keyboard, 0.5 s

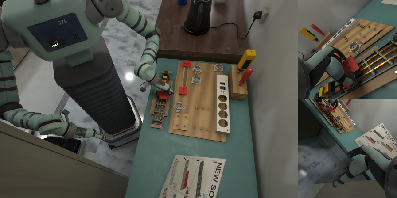R -322 710 225, 0 100 0, 99 0 -10, 81, tips 13 -10 103, 18 89 104, 3 90 105. L 13 768 468, 0 99 -10, -99 1 11, 30, tips 13 -11 91, 13 -68 92, 5 -38 54. Base. Camera 819, -8 86 50, 100 9 0

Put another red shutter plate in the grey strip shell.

L> a15 f11 s11 e4 x15
